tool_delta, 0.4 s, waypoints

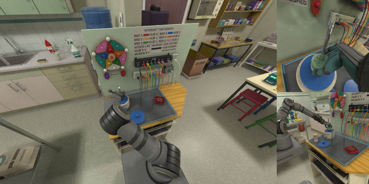R -160 620 591, -39 85 35, 66 0 75, 40, tips 12 3 105, 13 74 106, 6 37 54. Base. Head -18 44. Camera 765, 0 69 72, 100 0 0

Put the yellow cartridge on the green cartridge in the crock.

R500500488500500500507t500496500i500506500m499500508 B500500500 E501500
